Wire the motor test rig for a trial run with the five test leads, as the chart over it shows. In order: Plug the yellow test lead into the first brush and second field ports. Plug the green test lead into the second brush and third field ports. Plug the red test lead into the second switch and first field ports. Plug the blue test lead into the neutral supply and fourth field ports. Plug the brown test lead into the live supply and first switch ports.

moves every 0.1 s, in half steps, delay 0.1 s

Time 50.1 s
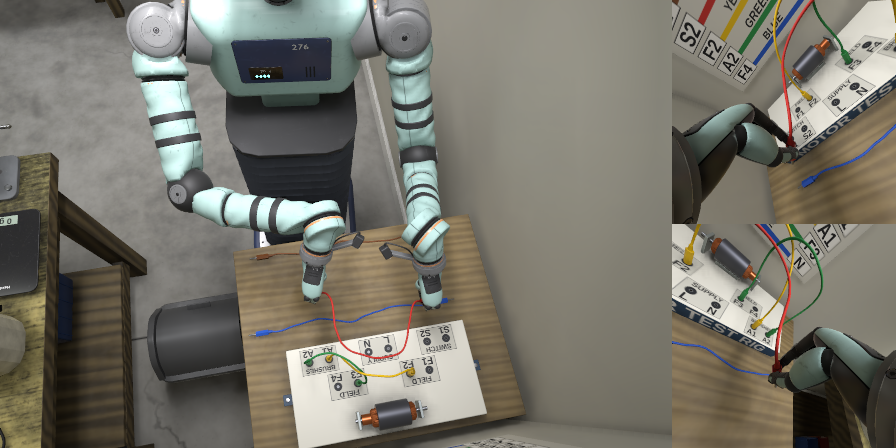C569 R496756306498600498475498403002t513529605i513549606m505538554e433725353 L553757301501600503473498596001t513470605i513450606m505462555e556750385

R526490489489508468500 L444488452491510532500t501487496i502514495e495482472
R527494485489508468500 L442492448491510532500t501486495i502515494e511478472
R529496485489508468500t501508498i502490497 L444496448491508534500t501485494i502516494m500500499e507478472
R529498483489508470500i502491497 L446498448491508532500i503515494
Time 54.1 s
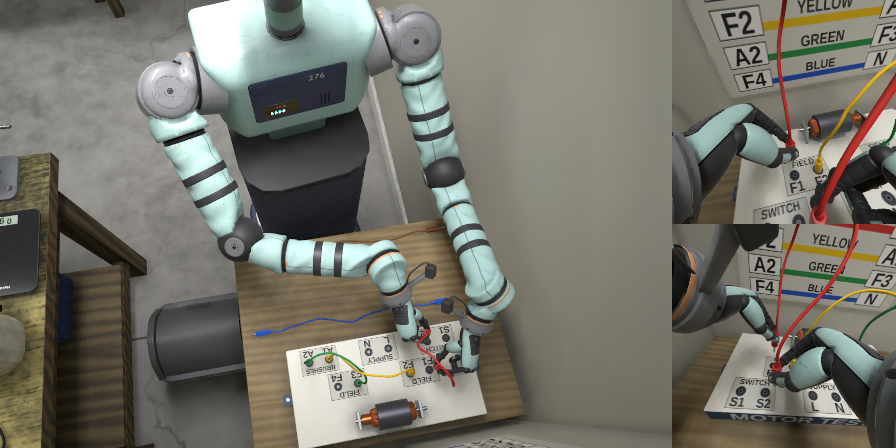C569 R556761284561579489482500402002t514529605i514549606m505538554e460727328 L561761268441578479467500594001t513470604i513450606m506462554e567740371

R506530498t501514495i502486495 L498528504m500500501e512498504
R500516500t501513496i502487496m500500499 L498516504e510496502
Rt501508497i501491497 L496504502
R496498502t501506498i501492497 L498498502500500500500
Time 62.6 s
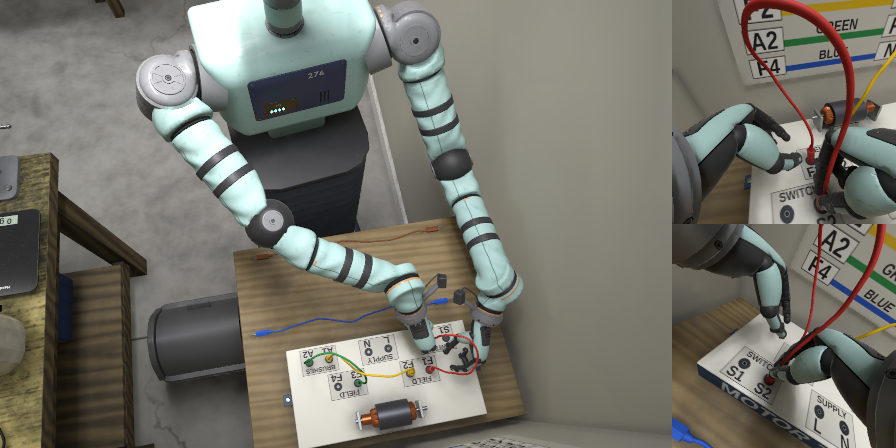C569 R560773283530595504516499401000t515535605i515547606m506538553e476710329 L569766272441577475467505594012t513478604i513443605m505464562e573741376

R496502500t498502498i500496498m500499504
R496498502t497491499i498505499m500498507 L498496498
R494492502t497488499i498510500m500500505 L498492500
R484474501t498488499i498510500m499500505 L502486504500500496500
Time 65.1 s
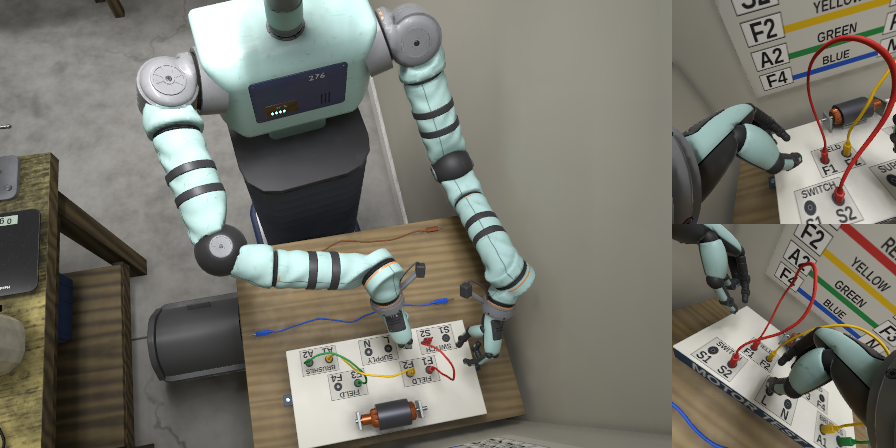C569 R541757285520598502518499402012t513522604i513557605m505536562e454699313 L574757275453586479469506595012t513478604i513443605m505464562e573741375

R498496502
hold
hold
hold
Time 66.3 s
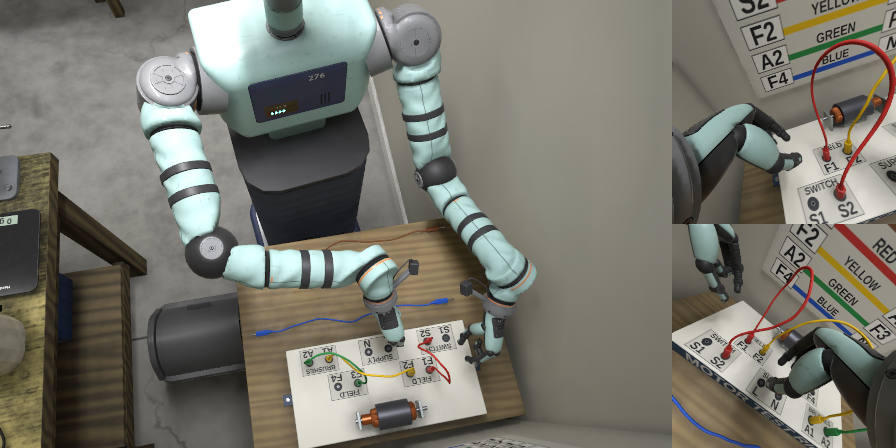C569 R538756285518598502518499402012t513522604i513557605m505536562e453698312 L574756275454587480469505595012t513478604i513443605m505464562e563743371

hold
hold
R462492511498498510500 L493492522503502484500e512506514
R425490518495498522500 L487486540507504468500e527514531
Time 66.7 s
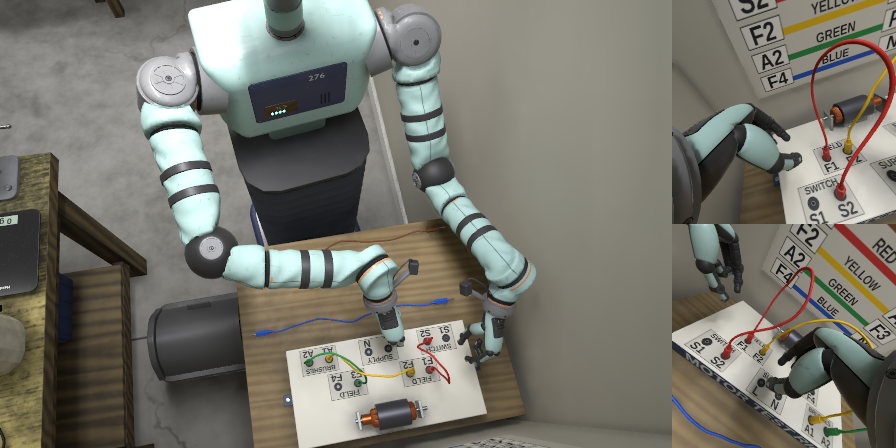C569 R538756285518598502518499402012t513522604i513557605m505536562e453698312 L575756275454587480469505595012t513478604i513443605m505464562e562743371

R415490519495498526500 L480488545511504464500e529512531
R421494519495498528500 L478494547511504464500e523510527
R425496518495496528500 L478496545511504464500e511512522
R427500516495496528500 L481500543511504464500
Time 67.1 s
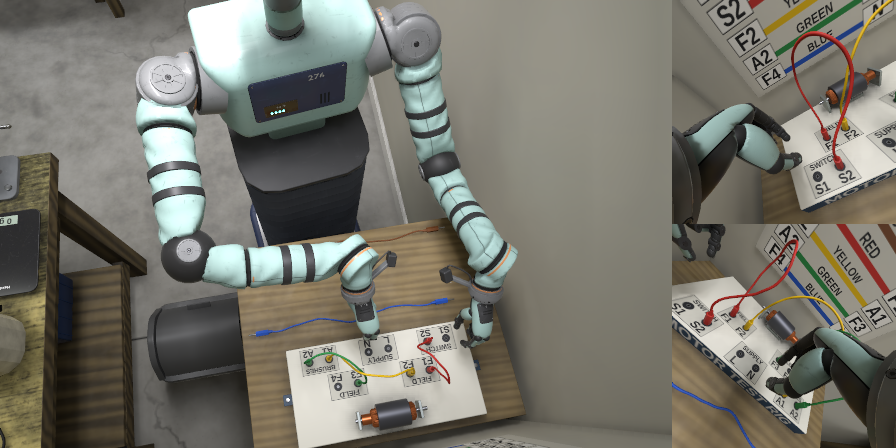C569 R522755289500600498519498402012t513522604i513557605m505536562e444694309 L572755285478597487473506596012t513478604i513443605m505464562e568746378

R426506512495498528500 L483504541511504464500
R424508509495498526500 L485508540511504466500
R420514509495498526500e474486497 L485514540511504466500
R416520509495498528500 L487518538511504464500
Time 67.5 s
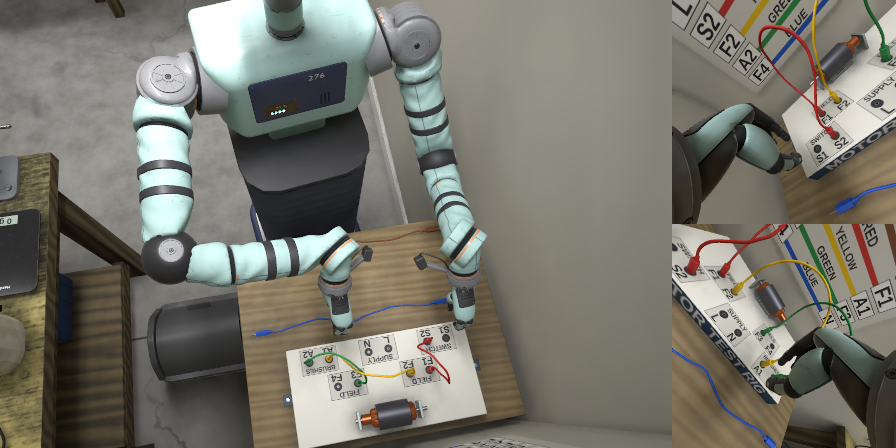C569 R505756291481598494522498403012t513522604i513557605m505536562e437690308 L569756294505600495477506597012t513478604i513443605m505464562e567750383

R414526503495498528500 L493526534511502464500
R410534499495498528500 L497536532511502464500
R410542497495498526500 L499544528511504464500
R414550497495498526500 L501550526511504466500
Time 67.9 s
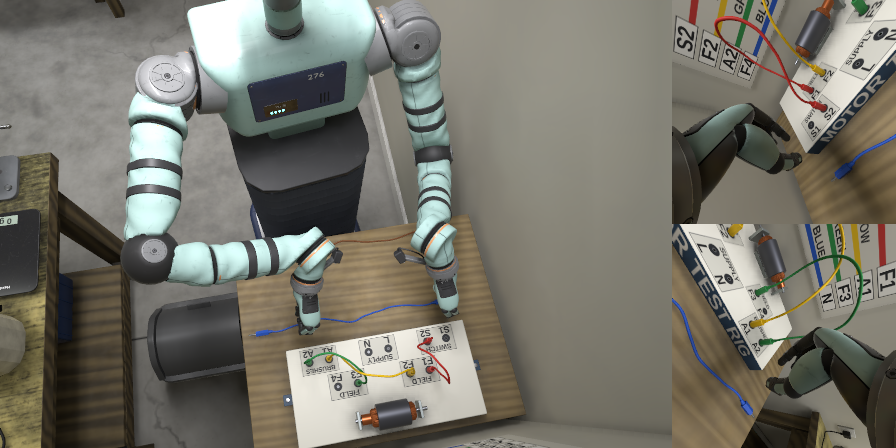C569 R485762291462592490524499403012t513522604i513557605m505536562e429690308 L569762302532595503480504598012t513478604i513443605m505464562e566752388

R428556496495496524500 L501556522509502470500
R446558498495498520500 L501560516507502474500
R468550501496500514500 L502552510507502480500e512500506
R488536502498498508500 L500538506504502488500
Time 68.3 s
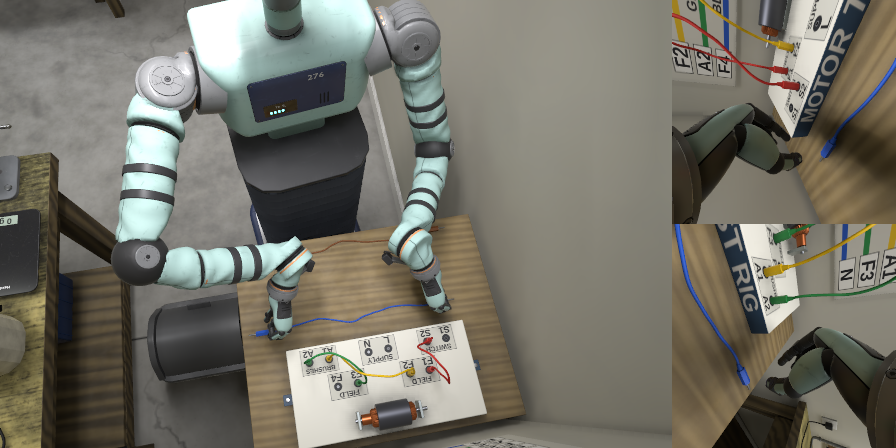C569 R469775290447583486526500403012t513522604i513557605m505536562e424696309 L570775306553584508483501599012t513478604i513443605m505464562e568754393

R498520502498498504500 L500520502
R498506502500500502500 L500506502
L498498502500500500500
hold
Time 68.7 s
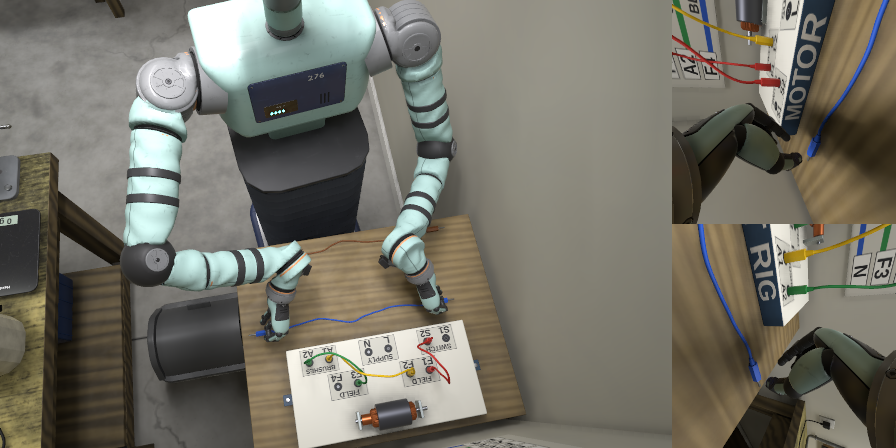C569 R467781290443581484527500404012t513522604i513557605m505536562e426700309 L570781307558581509484500599012t513478604i513443605m505464562e569754394

L500496502
hold
hold
hold
R502498502
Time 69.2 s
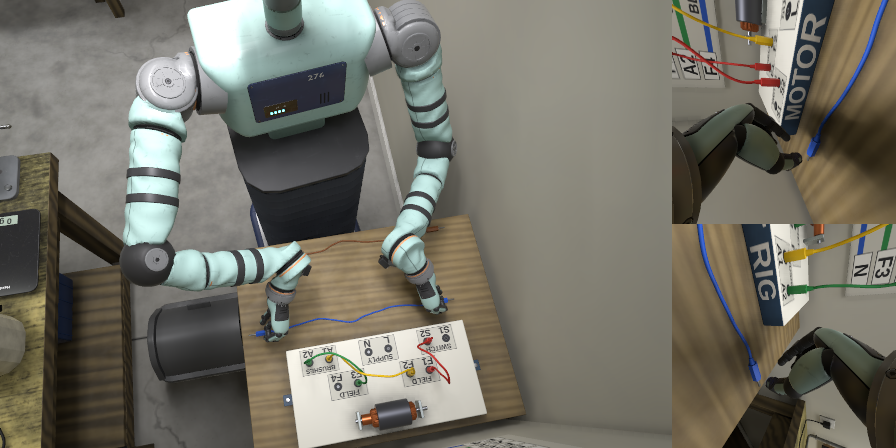C569 R467780290443581485527500404012t513522604i513557605m505536562e426700309 L570781307558581510484500599012t513478604i513443605m505464562e569754394

R504498502
L502498504
R500496502
L500496502
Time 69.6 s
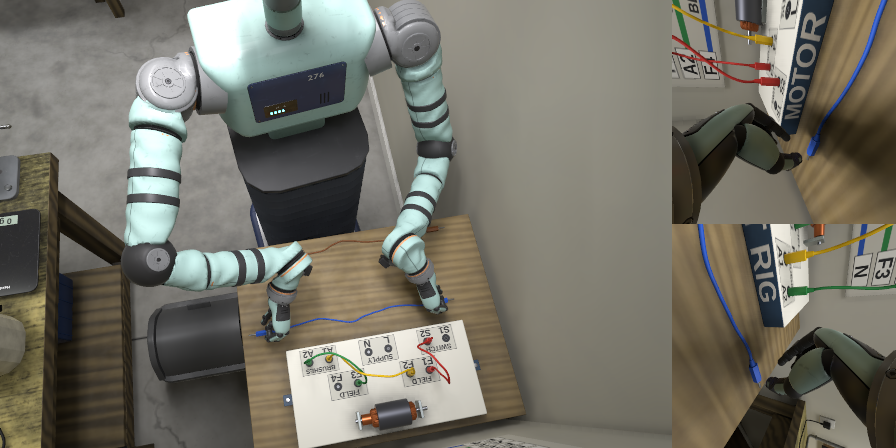C569 R467781290443581485527500404012t513522604i513557605m505536562e426701309 L570781307558581510484500599012t513478604i513443605m505464562e569754394

hold
R498502502498504506500 L498502502500500494500
R498512502495508516500 L496510502503500484500
R498520502495510522500 L496520502503500478500
R498526500493512524500 L498526502503498476500
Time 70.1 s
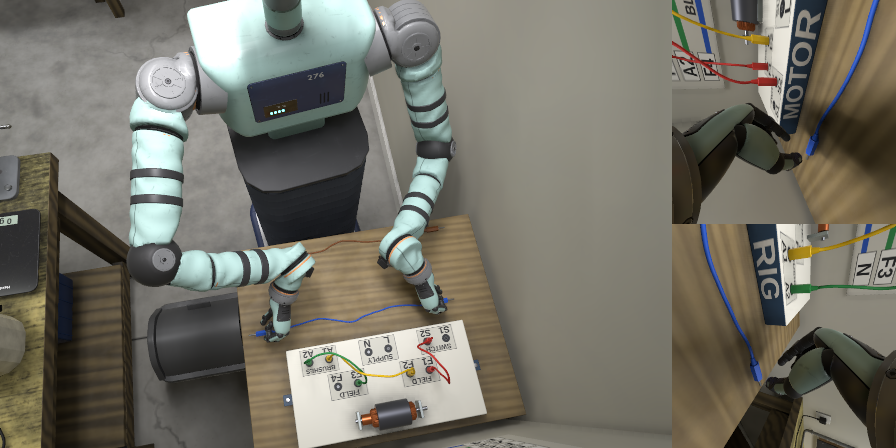C569 R467782290438577485524500403012t513522604i513557605m505536562e429702310 L570782307563577510484500599012t513478604i513443605m505464562e568754393

R498528502495510520500 L498528502503498480500
R498526504498506514500 L498526502502500486500
R500520502498504508500 L498522504502500492500
R500514502 L500514504
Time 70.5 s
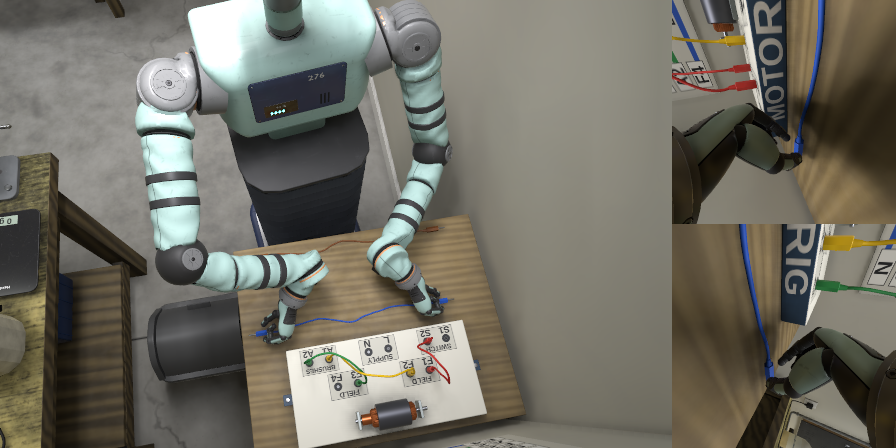C569 R466788290427567488517500401012t513522604i513557605m505536562e438709312 L570788307573567512483500599012t513478604i513443605m505464562e566754392

R498508502 L500508502
hold
L500500502500500500500
hold
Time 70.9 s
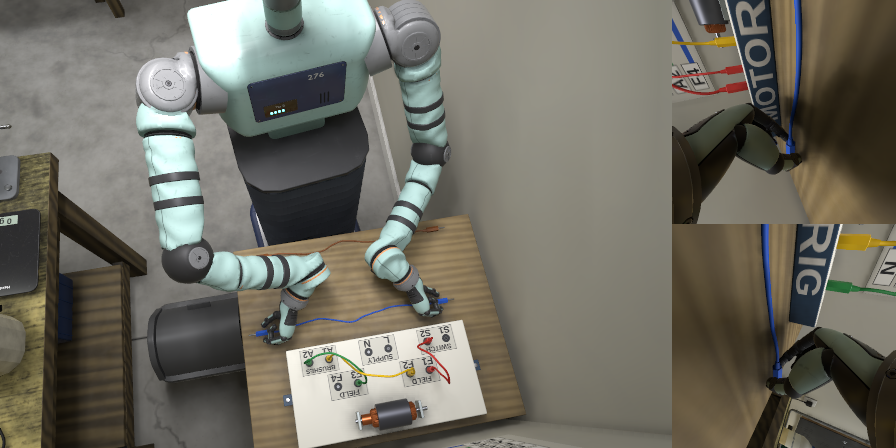C569 R466790290426566488516500401012t512522604i513557605m505536562e439712313 L570791307574566513483500599012t512478604i513443605m505464562e565754391

Lt500501501i500501500
Rt500504500i500495500 Lt500496501i500505500
hold
Ri500494500 L500500502t501494500i501506500
Rt501504501i501493500 Lt501493500i501507500
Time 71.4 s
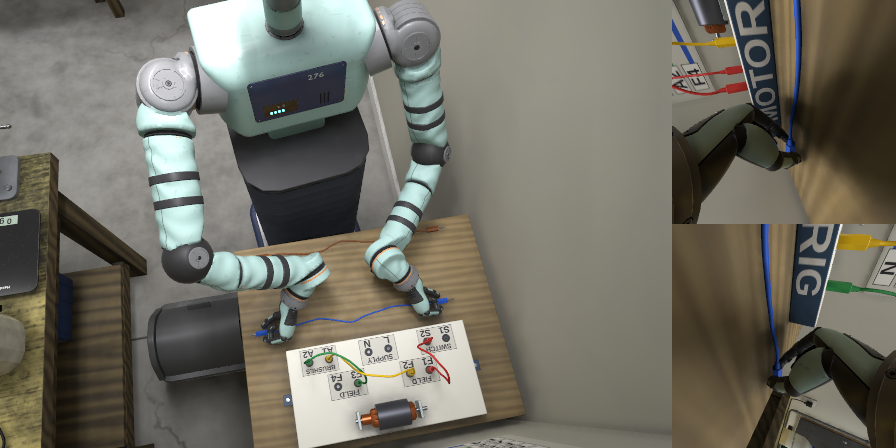C569 R466790290426566488516500401008t512525604i512555606m505536562e439712313 L570791307575565513483500599008t512475605i512445606m506464562e565754391

Rt500503500i501493499 Lt501493499i501508499
Rt500504500i501491499 Lt501494499i501509499
Rt500505500i501492499 Lt500497500i501509499
Rt500502500i501494499 Lt500496499i501508498
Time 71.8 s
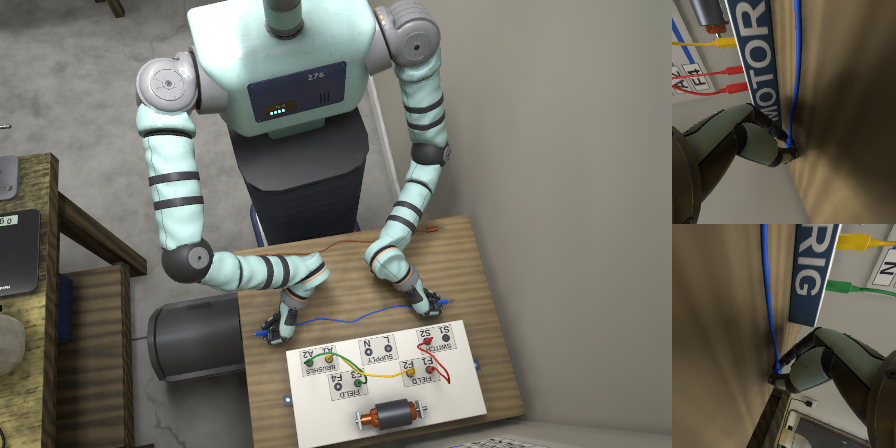C569 R466790290426566488516500401003t512528605i513550606m505536562e439712313 L570790307575565512483500599001t512470605i513448607m505464562e565754391

Rt501504498i501493497 Lt501492497i502511496m500500498
Rt501508497i502489496m500500498 Lt502488495i503514494m500500497
Rt501511496i502487495m500500497
R500500504 Li502515495m500500497
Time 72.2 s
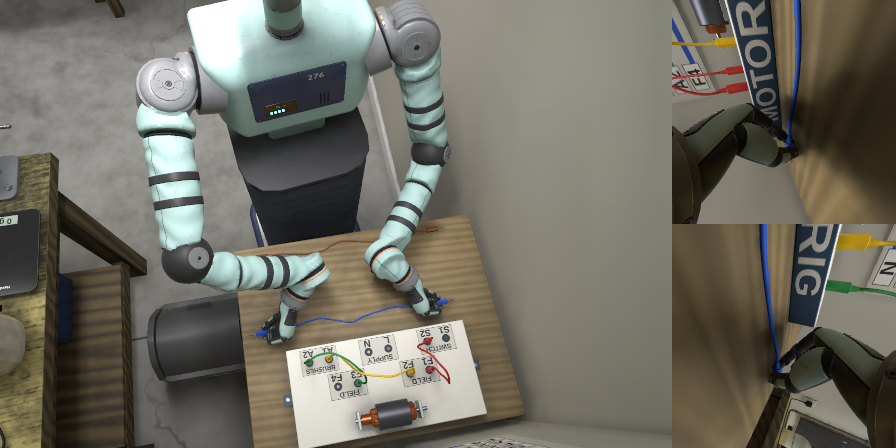C569 R466790290426566488516500401001t513529604i513549606m505536561e439711313 L570790307575565512483501599000t513468604i513449606m506464560e565754391

Rm500500497 Li502515495
R500500504500500500500 Lt501490497m500500497
Rm500500497
hold
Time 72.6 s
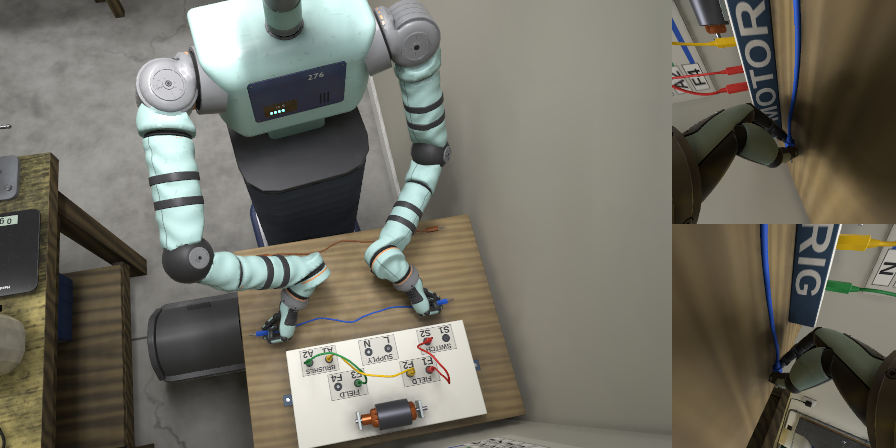C569 R466790290425565487516499401001t513530604i513549606m505537558e439712313 L570790307575565513483501599000t513468604i513449606m506463557e565754391

Lm500500497
R500492502502504498500t502512496i503485494m500500498e504490498 L500492502500496502500t501487496i503517494
R500478502502512496500m500500498 L500478502500488504500
R502458498500520492500t501511496i502487495m500500498 L496458498498478510500t501487496i503514495m500499498
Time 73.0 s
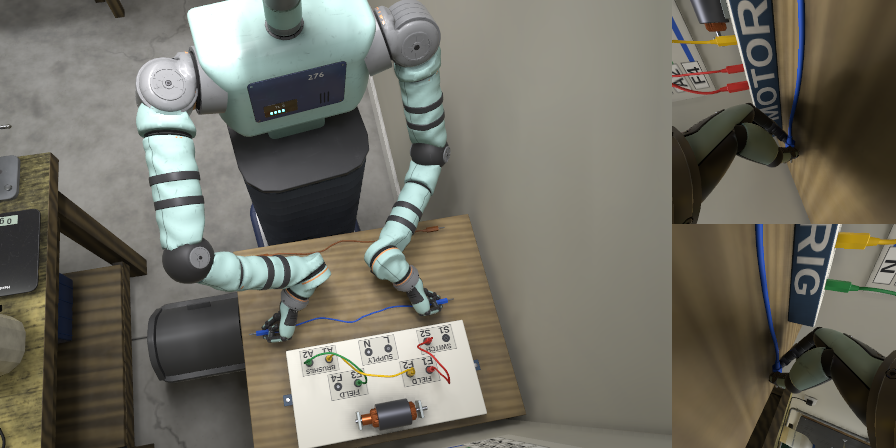C569 R466789290426566490514500401001t513529604i514548606m505537556e440711313 L570790307574566514481500598000t513469605i513450606m506463554e565754391

R504442496503522484500t500507498i500492497m500500498 L490442496495474516500t501488496i502512496
R508434494503518478500t500506498m500501499 L484434495491474520500t501486495i502513495e463498475
R512434492503512474500t501508498i502491497m500501499 L480434493489478524500t502485495i502515495
R514440492503504470500t501510497i502490497 L478438491489484528500i502515494
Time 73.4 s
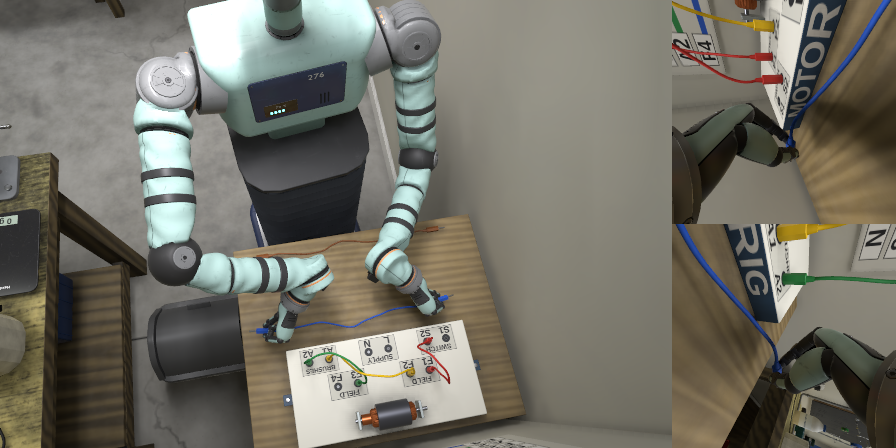C569 R468778289435576501499501400002t513528604i513548605m505537554e437702310 L567778306560576524463501593000t512470605i514451606m506462553e557754387

R516444493503498466500t501512496i502489496 L476444491487490530500t502485494
R518450491503494466500t502513496i502487495 L474450493485494530500e478496485
R518456491501490466500t501511497i501488496 L472454493485496530500t501487495i502513495e492494486
R516460489501488466500t501510497i501490496m500500499 L472458489485498530500t501492497i502509497e498492486
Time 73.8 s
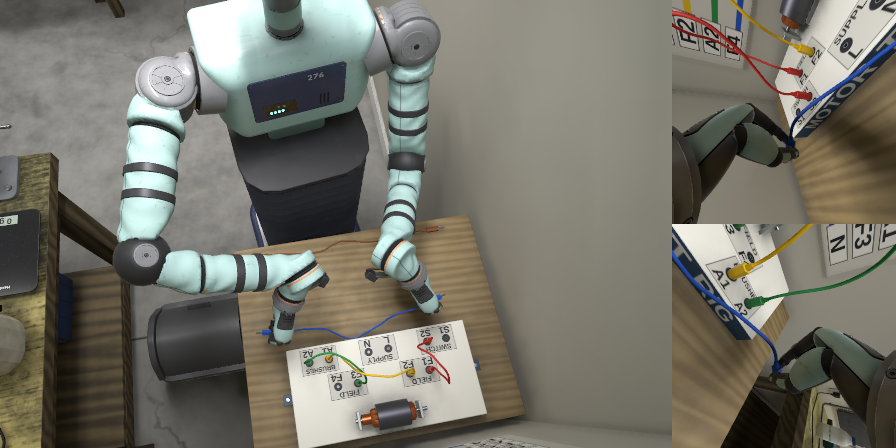C569 R473767286456590502502503400001t513529604i514548606m505538553e426693308 L561767304539590519456500590000t513469605i513451606m506462553e550754384

R514464486503486466500t502511497i502488496 L474462487485498530500t501493498i501508498m500500501e502492486
R513468480503486466500t502510497i502490497 L472466487485498530500t501492498e506492486
R511470476505486468500t502511496i502489496 L470470485485500530500e508492488
R509474470505486468500t501513496i502487495 L471474483485500530500m500500501e510492488
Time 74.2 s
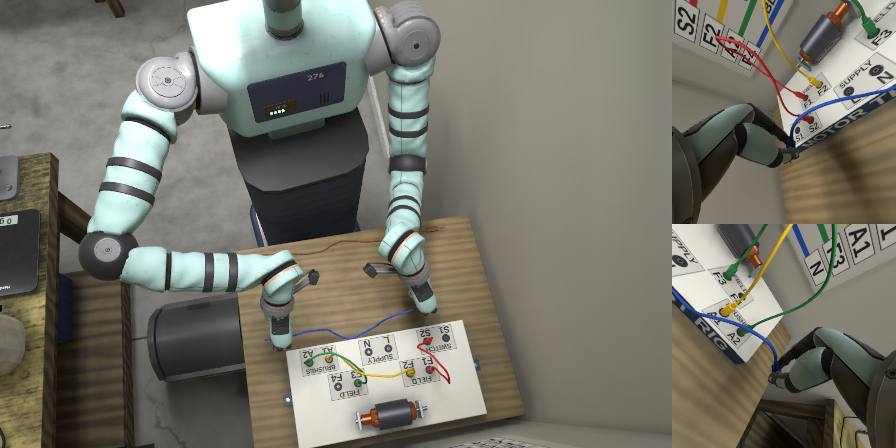C569 R477760282481598501514503401002t513529604i514548606m505538552e413691310 L554759300517598508455500589001t513470605i513450606m506462553e550752381

R507478468505484468500t501514495i502486494 L471478481485498530500e516492489
R505482462507484468500 L469482477483498529500e520492491
R503486458509484468500 L467486475483498527500e522490491
R502488454509482468500 L467490475485498528500t501490497i502510497e526488491
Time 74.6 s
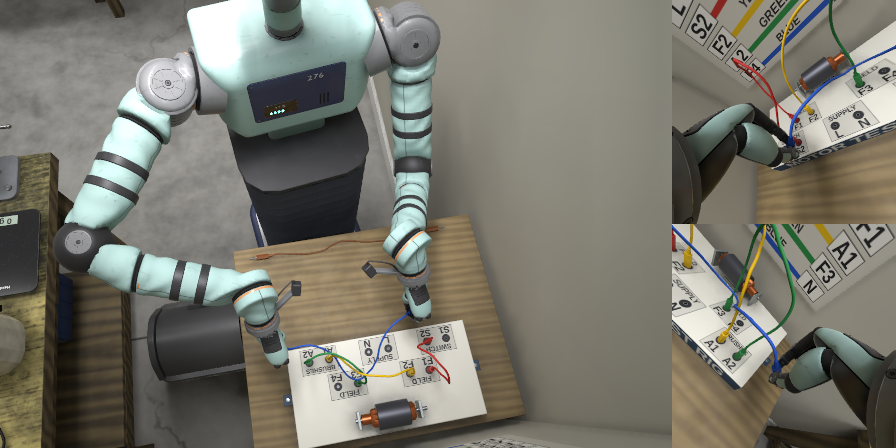C569 R479756274504600505526504404001t513529604i514548606m505538552e402690313 L546756295495600497453501589001t513470605i513450606m506462554e553750379

R498494450511482470500 L465492473485500528500t501489496i502511496e528488491
R500498448511482470500 L467496471485500528500t501488496i502513496m500500499e528488493
R502498446511482470500 L467500469485498530500t501486495i502514495e528488493
R506498446511482470500 L465500469485498530500t501485495i502515495e526488493
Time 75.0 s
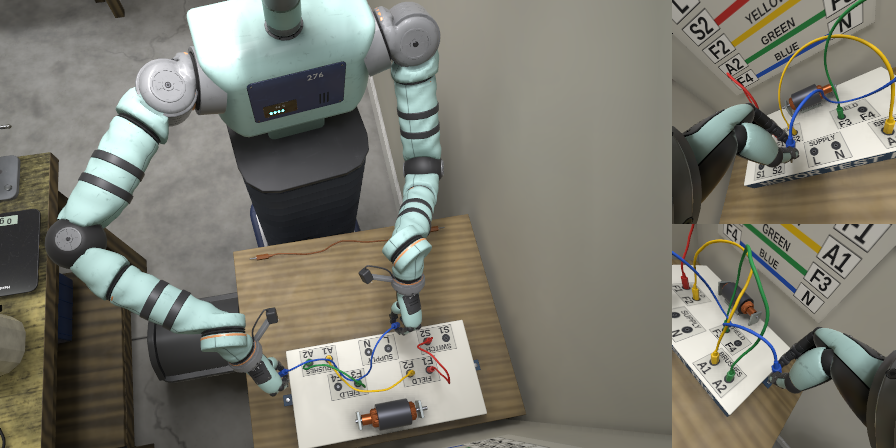C569 R480755263525596516541504409001t513529604i514548606m505538552e398692315 L537755287475596486452500588001t513470605i513450606m506462554e559748377

R512502450511482470500 L467502471483498527500i503516494e524490495
R527504459509484470500 L469506473483500527500m500500499e516494501
R549510472511486470500 L471510475483500527500e510498502
R568516494511488474500 L481514483487498524500e510502506
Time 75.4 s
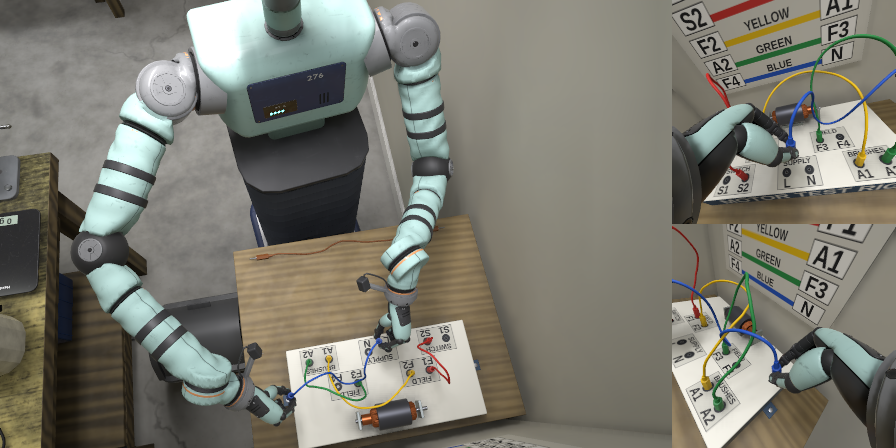C569 R485756252543586528553502415001t513529604i514548606m505538552e404701314 L529756280455586475451500587000t512469605i514451606m506462553e563746376

R585520521507494482500 L492520494489500518500
R585526533504498490500t503511496i501488496 L500528500492500512500t502487496i502513495
R571538532504500492500t503510497i501490497 L502538504496500508500t501491497i500509497
R547540524t502506498i500494498 L500540504498500506500t502492498i500507498m500500501
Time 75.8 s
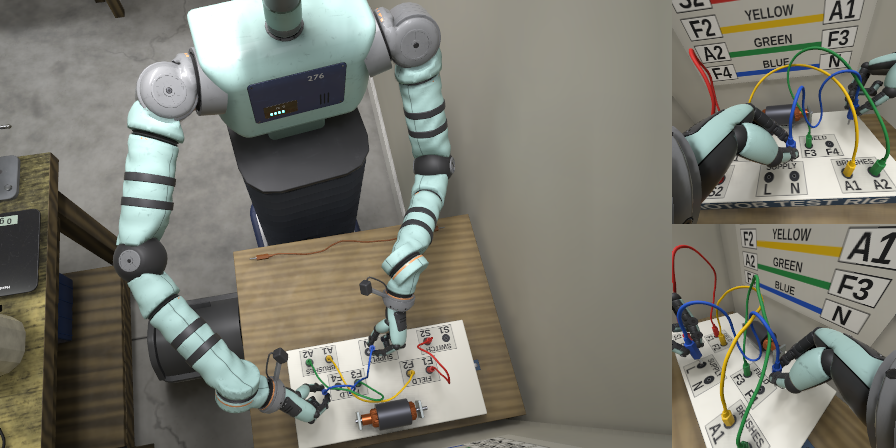C569 R502761256552578536557500418001t513529604i514548606m505538552e418711313 L527761278446578469451500587001t512470605i515451606m506462552e565748379

R524536513500500498500m500500501 L500538502
R510526506m500500502 L498526502m500500502
R504512504t500506498i501493498 L498510502498500500500t501492497
L500502502
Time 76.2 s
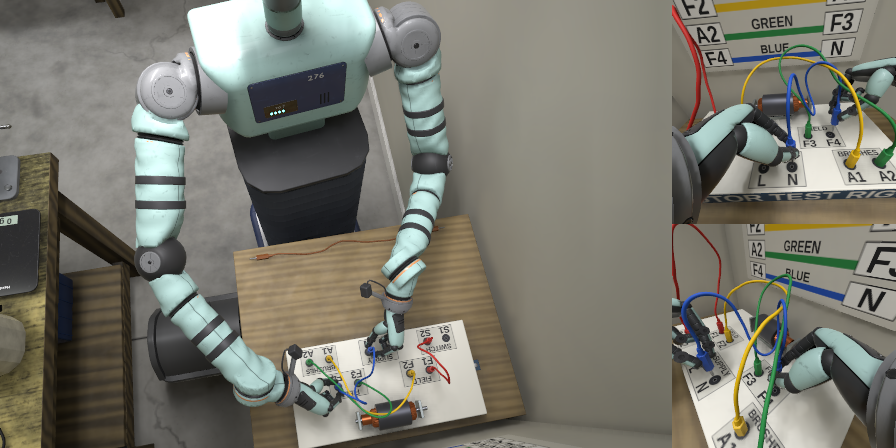C569 R507769258553577536557500418002t514529604i513549606m505538554e425717315 L527769278444577468451500587001t513470605i513450606m506462554e564750381

R500496504
hold
hold
hold
R500500504486500502500 L500500504500500498500
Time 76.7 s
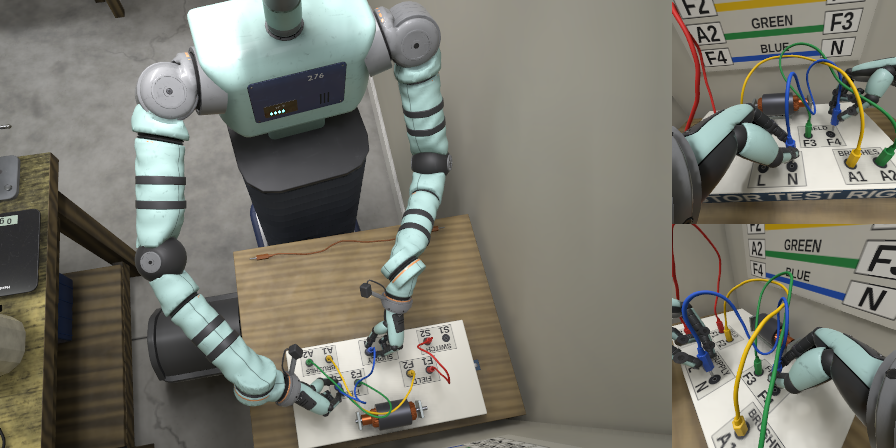C569 R507769258553577536556500417002t514529604i513549606m505538554e425717315 L527769278444577468451500587001t513470605i513450606m506462554e564750382

R502504508474502503500 L500504504502500494500
R500508508476502503500t499506499 L500508504
R500510506484500501500 L500510504500500496500
R500512504 L500512502
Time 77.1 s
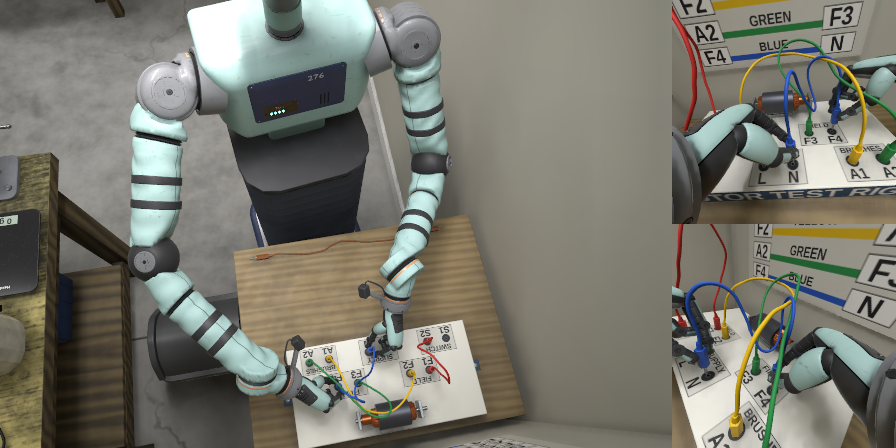C569 R508771258552582525556489418002t514529604i513549606m505538554e421718316 L527771278446578469451501587001t513470604i513450606m506462554e563750382

R502512504 L500512502
hold
hold
R500498504
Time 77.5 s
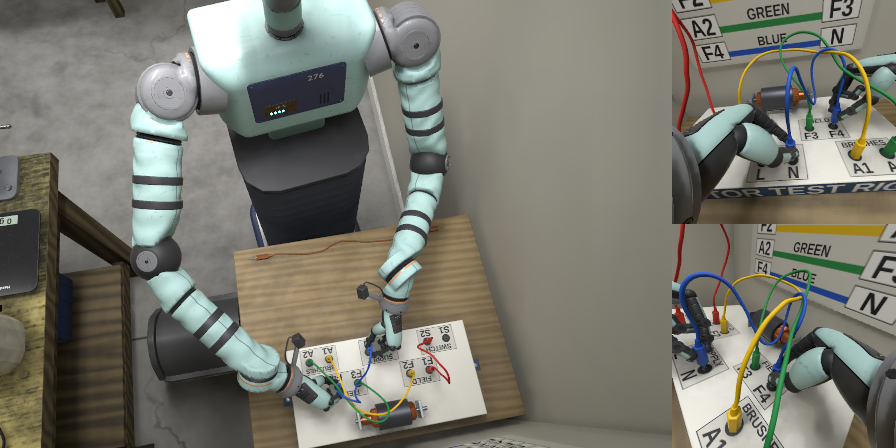C569 R508774258552583522556487418002t514529605i513549606m505538554e422719316 L527773278447579469451502587001t513470604i513450606m506462554e563750382

hold
Rt499508497i502491497m500499501 Lt500491497i501511496
R500500502t500514495i503485494 L500500502t501485495i502516494
R500502502t500518493i503481492 L500502502t502480492i504520491
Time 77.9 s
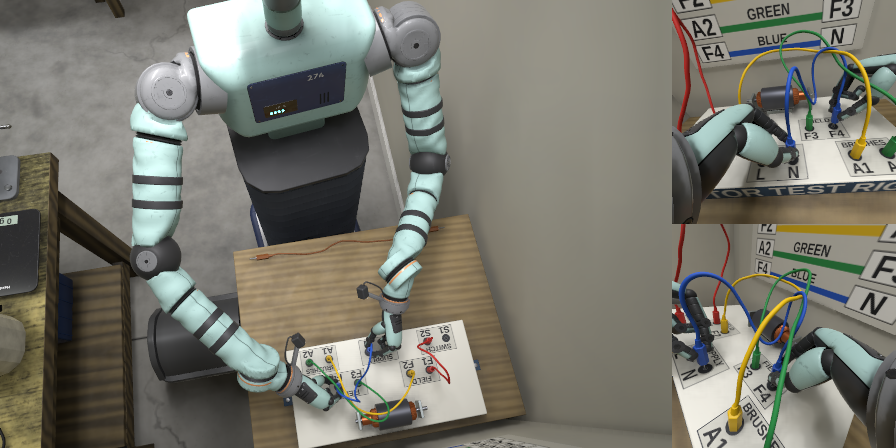C569 R508774258552583522556487418002t514529605i513549606m505537554e422720317 L527773278447579469451502587001t513470604i513450606m506462554e563750382

R502506504t500520492i503479490m500501499 L502506502m500500499
R502510504t501523490i503476488m500501498 L502510502t503476490i505523490
R500514502t502526488i503472485 L502514502t503473487i505526487
R500516500t503529485i505469482 L502518500t504469484i506529484m500500499
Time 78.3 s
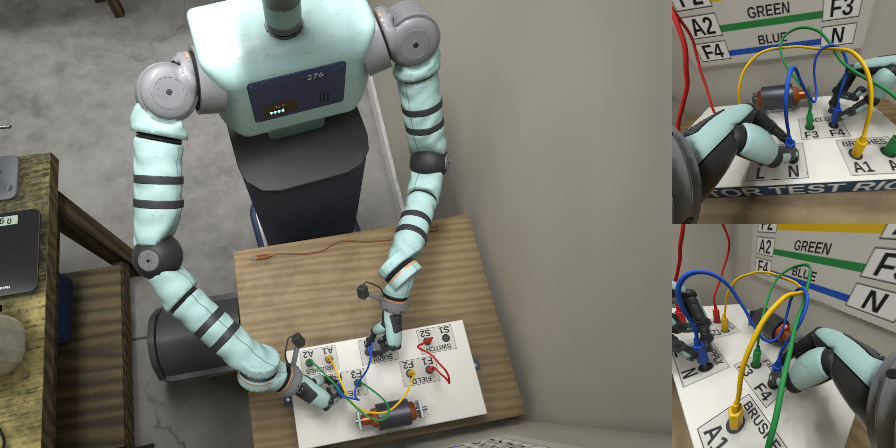C569 R508775259552583522556487418000t513530604i514548606m505538554e423721317 L527774278447579468451502587000t513469605i513451606m506462554e563750382

R498516500t504532482i507467479 L502516502t504467482i507533481
R498518502t504535479i508464475 L502518502t504465479i507536477
R498520502 L502522502t504464477i508537475
R498524500t503533480 L502524502
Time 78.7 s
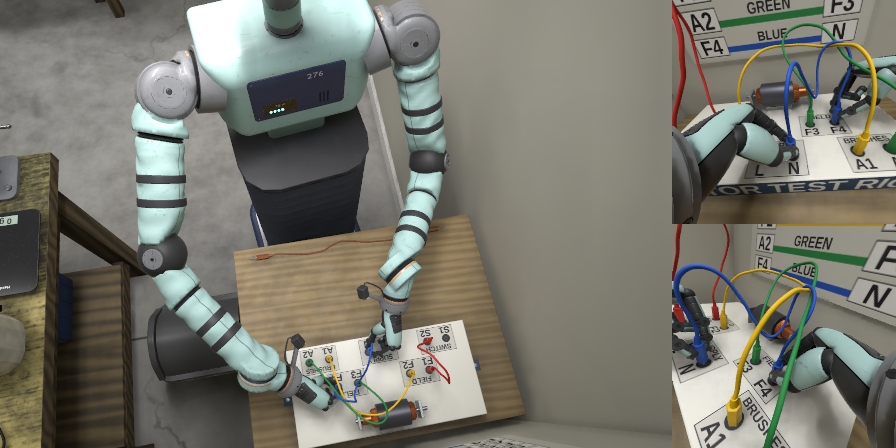C569 R507777258552582522556487418000t514531603i514548606m505538553e424722318 L527776278447578468451502587000t514468604i514451606m506462553e563750383

R498518500 L502520502t504464478
hold
hold
hold
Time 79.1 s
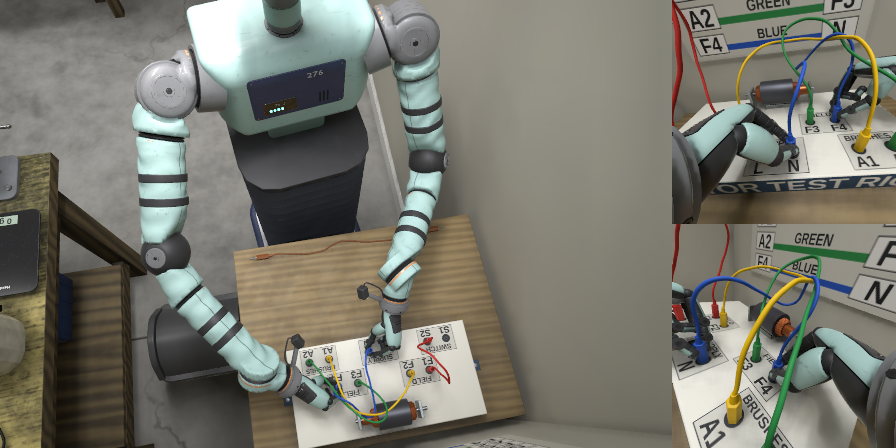C569 R507778258553582522556486418000t516532603i514549606m505538553e425724318 L527778278447578468451503587000t515467604i514450606m506462553e563751383

hold
hold
R498508502t501520491i504477489e498492496 L502508502t501479490i504524489
R498500502t500502499i500498499e494488494 L502500502t500498499i500502499
R498498500t500499500i500501500 L502498502t500501500i500499500
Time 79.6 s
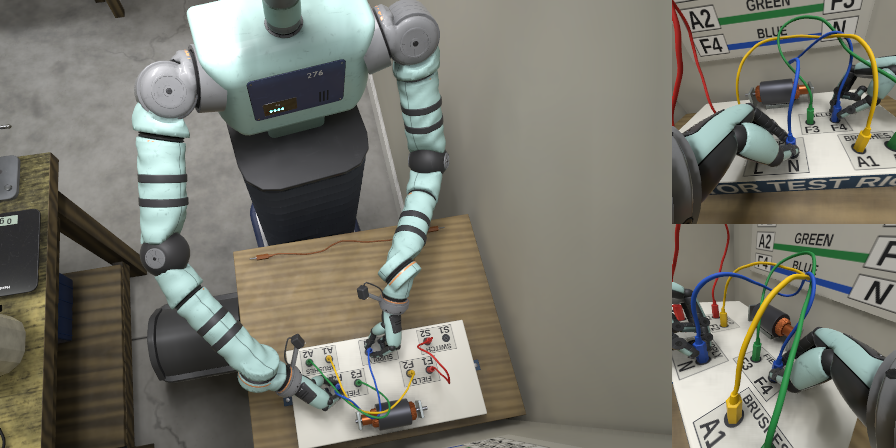C569 R507778258552582522556486418000t516532603i514549606m505538553e425723318 L527778278447578468451502587000t515468604i514450606m506462553e563751383

R498494500t500498500 L504494504t500501500i500499500
R490480498t499498500i500501500 L508480510t500501500i500498500
R480468495t499498500i500502500 L513462516t500501500i500498500
R472460493498500502500t499493500i500506499m500500502 L513446524t499508500i500494499m500500502e524496509
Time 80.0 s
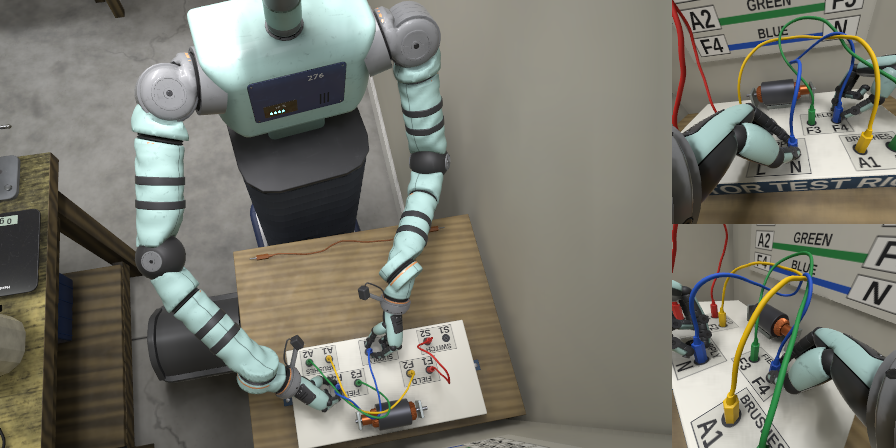C569 R506777257552583522556487418003t516529603i514551606m505538553e423721317 L528776279447579469451502587003t516471604i513448606m506462553e563751383

R466456491498500504500t498494501m500499505 L511436530t498507500i499495499m500500505
R462458489i499503500m500499504 L507428532i499497499
R462460489498500504500t498498501i499501500m500500505 L503422532500502498500t498502500m499500505
R464466489498500504500m500500505 L499424532i500501500m499501504
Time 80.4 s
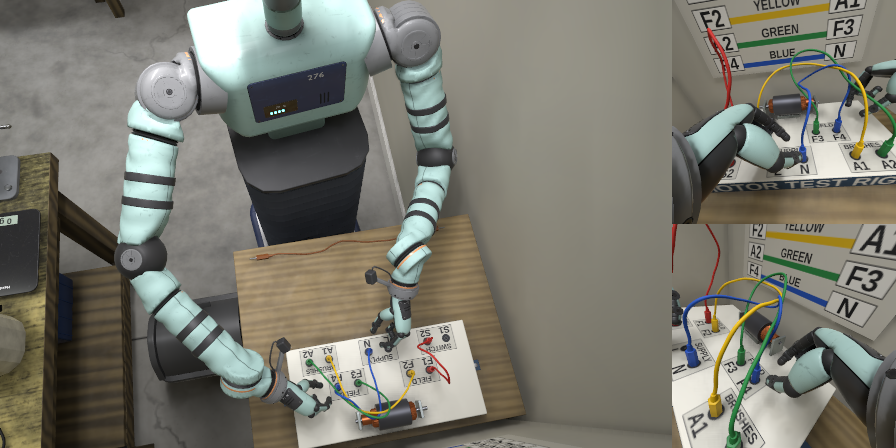C569 R499768255550584521556487418011t514523604i513557605m505537557e415715316 L531763285447579468451502587012t514477604i513443605m506463557e568751386

R466472489498500504500 L495432530502500498500
R474476491 L493444526m500500503
R480482495500500502500 L495454520m500500502
R490490500500500502500 L498474510
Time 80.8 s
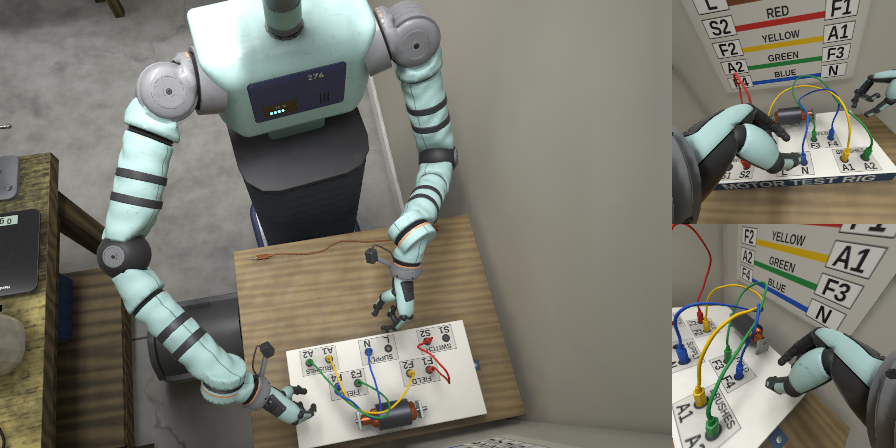C569 R492762252548585520556488418012t513522605i513557605m505537562e410711315 L530748291448580469451502587012t513478604i513443605m505464561e568750385

L500492504
hold
hold
B500500499
